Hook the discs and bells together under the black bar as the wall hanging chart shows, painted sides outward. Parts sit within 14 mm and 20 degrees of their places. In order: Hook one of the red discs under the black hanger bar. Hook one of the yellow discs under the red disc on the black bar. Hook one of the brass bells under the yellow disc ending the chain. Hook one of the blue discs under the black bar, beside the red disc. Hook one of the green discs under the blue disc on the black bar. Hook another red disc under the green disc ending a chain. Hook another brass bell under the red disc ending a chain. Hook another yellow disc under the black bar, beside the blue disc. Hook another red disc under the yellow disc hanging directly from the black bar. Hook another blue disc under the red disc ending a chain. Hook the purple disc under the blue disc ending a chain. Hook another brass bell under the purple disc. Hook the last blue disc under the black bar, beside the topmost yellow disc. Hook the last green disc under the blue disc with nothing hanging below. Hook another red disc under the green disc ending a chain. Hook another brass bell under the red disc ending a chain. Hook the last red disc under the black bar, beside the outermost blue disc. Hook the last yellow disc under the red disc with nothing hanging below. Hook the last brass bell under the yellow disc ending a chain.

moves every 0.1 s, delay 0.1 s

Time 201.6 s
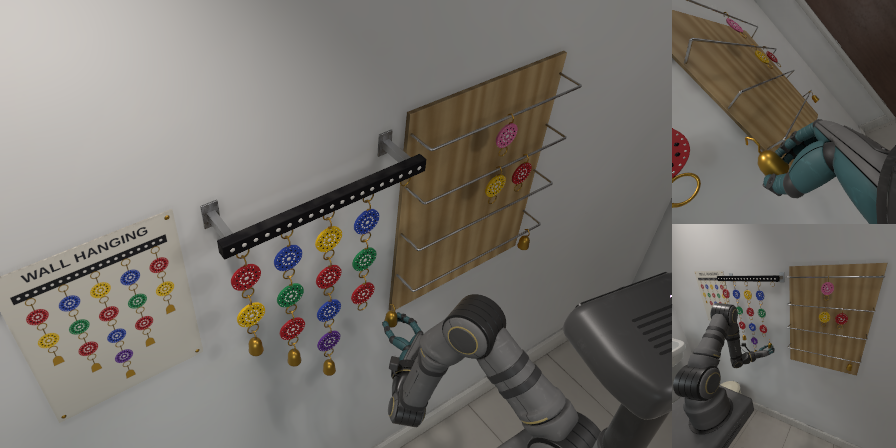C544 R534803485445500583583500555025t513519605i518556606m503557606e563731428

R469494482
R477496488
R486497493
R493499497500499500500
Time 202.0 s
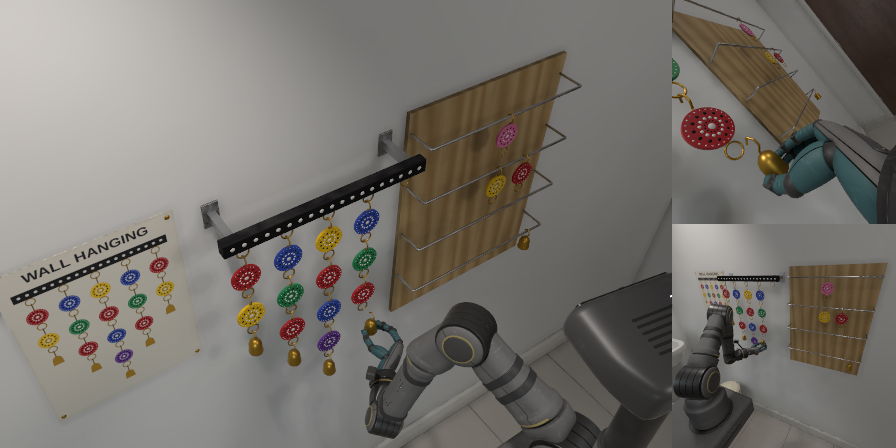C544 R524801479445500583583500555025t513519605i518556606m503557606e560732425

hold
hold
Rt500505499m500497498
hold
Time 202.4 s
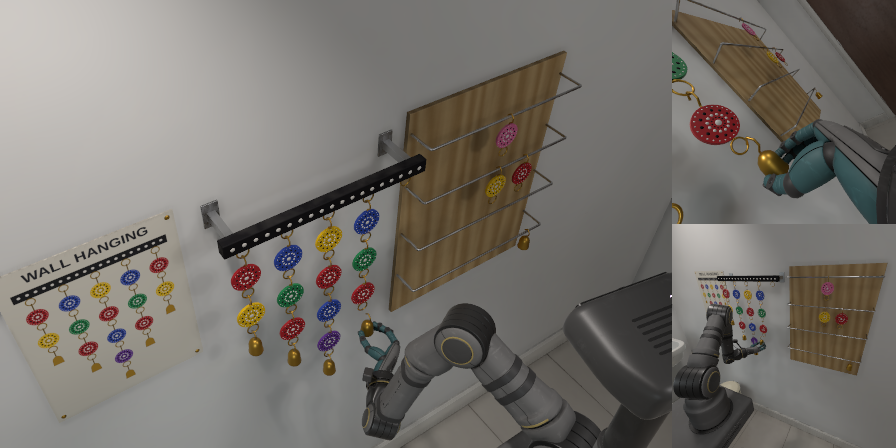C544 R523801478444500583583500556025t513519605i518556606m503557606e559733424

hold
hold
R501499501
R502499501
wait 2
